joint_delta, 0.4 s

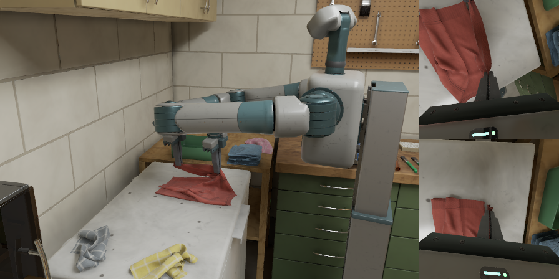R joints 79 10 -84 71 -107 99 62, 686 -49 85, 0 -19 -98, -2 -98 19, 3. L joints 87 18 -101 113 -98 70 88, 492 -39 88, 0 -19 -98, -14 -97 19, 3. Torso joints 767. Base. Camera -35 1243 665, 38 -87 -30, -91 -40 1

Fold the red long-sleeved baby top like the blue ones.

R509412474408488519479499 L484579505547475458561497 B500500500
